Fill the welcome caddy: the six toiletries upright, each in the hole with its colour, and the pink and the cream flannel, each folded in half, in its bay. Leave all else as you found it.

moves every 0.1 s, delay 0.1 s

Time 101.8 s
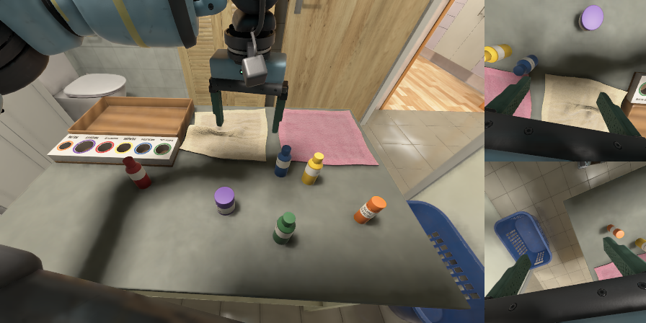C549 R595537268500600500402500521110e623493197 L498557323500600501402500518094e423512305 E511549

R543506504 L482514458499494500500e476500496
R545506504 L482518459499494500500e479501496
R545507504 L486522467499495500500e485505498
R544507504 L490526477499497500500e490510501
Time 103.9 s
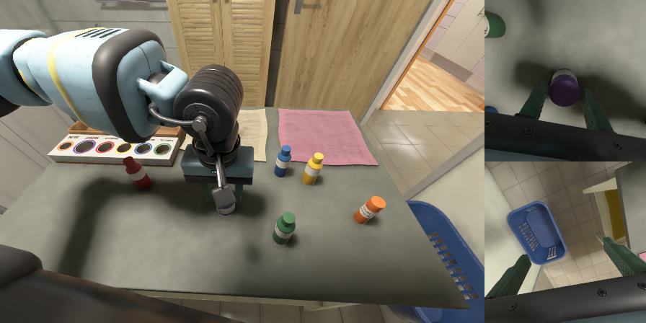C549 R636543271500600499402500521110e631506196 L486584299499600500400499505050e410522305 E511549

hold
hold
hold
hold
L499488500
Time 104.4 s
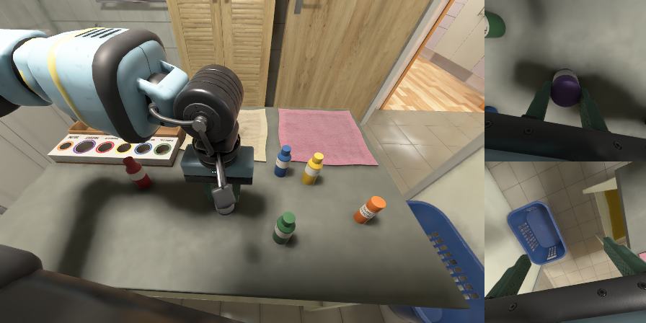C549 R636543271500600499402500521110e631506196 L486584299499600500400499505040e410522305 E511549

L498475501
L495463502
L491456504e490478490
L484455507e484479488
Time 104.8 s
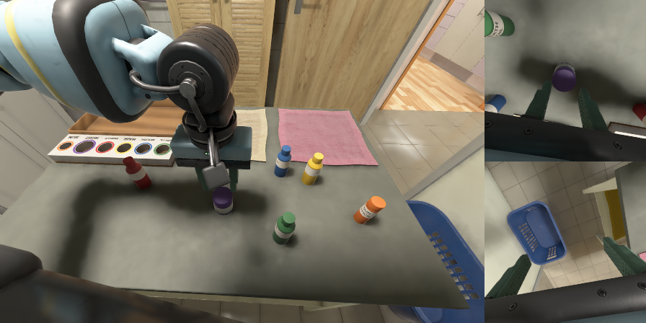C549 R636543271500600499402500521110e631506196 L485571299500600500400500505041e409517304 E511549

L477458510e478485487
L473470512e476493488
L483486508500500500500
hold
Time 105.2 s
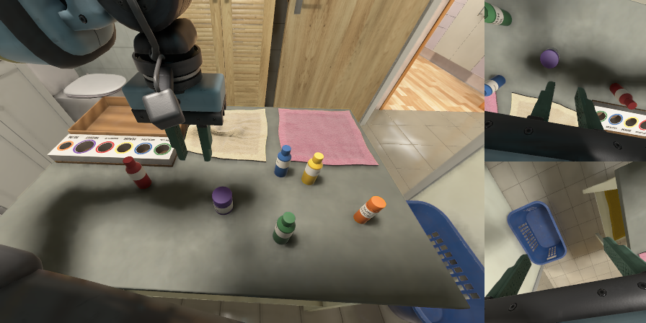C549 R636543271500600499402500521110e631506196 L475556304500600500400500505032e400511298 E511549

hold
L507506497500500500533
L513512493
L517519491
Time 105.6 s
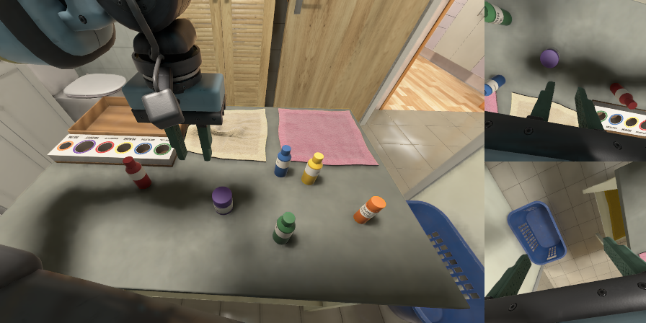C549 R636543271500600499402500521110e631506196 L477557303500600500400500505040e400511298 E511549

L519524491
L516526493
L510526495e510508506
L505522497
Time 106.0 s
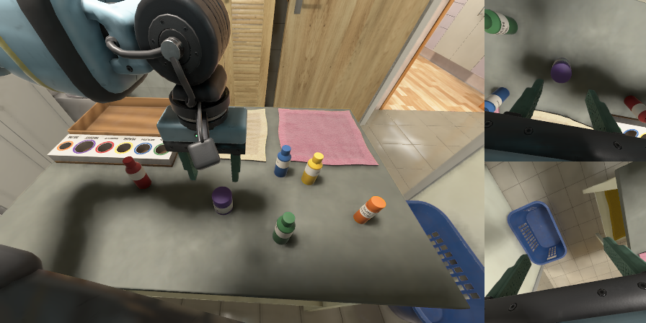C549 R636543271500600499402500521110e631506196 L484568299500600500400500505065e406514302 E511549

L503516499
L501508500
hold
hold
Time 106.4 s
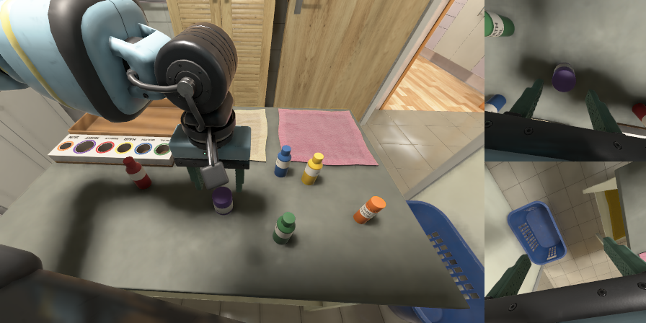C549 R636543271500600499402500521110e631506196 L485574299500600500400500505065e408517303 E511549

L500511499
L500522499500501500485
L500523499
L500519499
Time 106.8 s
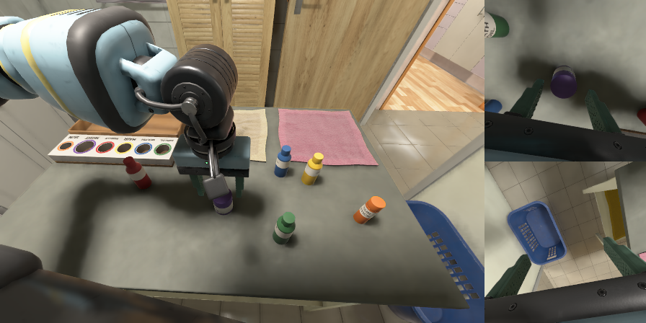C549 R636543271500600499402500521110e631506196 L485580299500600500400500506057e408520304 E511549

L500511500
hold
hold
L500500500500500500482
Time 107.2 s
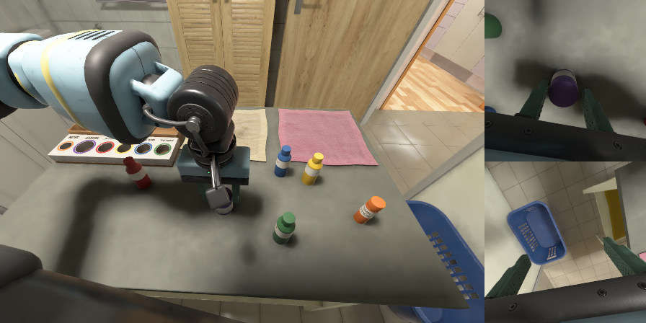C549 R636543271500600499402500521110e631506196 L485584299500600500400500506050e409523305 E511549

hold
hold
hold
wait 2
L500488500e499492498
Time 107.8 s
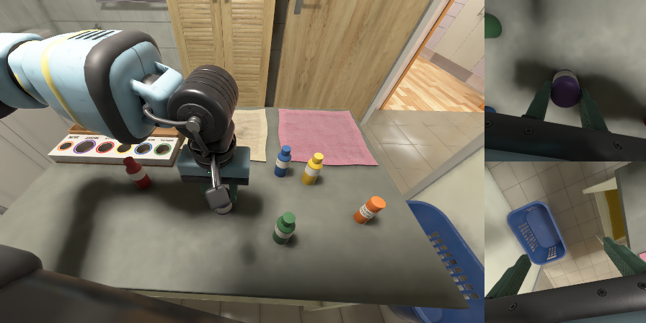C549 R636543271500600499402500521110e631506196 L485584299500600500400500506040e409523305 E511549

L499475501e497483495
L495464502
L491457504
L485455507
